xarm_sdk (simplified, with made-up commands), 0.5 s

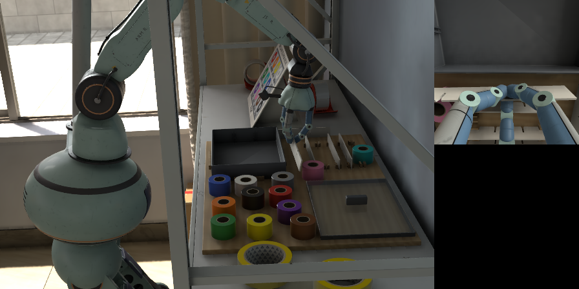R 464 -67 75, -14 3 -99, 64 76 -7, 0, tips 0 -6 146, 6 3 146, -9 6 147. Base. Camera -1 -1599 736, 15 91 -39, 98 -19 -5
arm.set_servo_cartesian([464.3, -66.7, 74.9, -176.0, -7.1, 139.4])
arm.set_gripper_position(0)
arm.move_thumb(0.0, -5.8, 146.1)
arm.move_index(5.7, 3.2, 145.9)
arm.move_middle(-8.8, 5.5, 146.7)
base.move(0.0, 0.0, 0.0)

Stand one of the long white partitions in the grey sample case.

arm.set_servo_cartesian([414.2, -34.4, 114.7, -180.0, -2.6, 138.9])
arm.set_gripper_position(56)
arm.move_thumb(0.0, 9.9, 136.4)
arm.move_index(-13.3, -7.1, 131.3)
arm.move_middle(11.6, -7.2, 132.1)
base.move(-0.1, -0.1, 0.0)
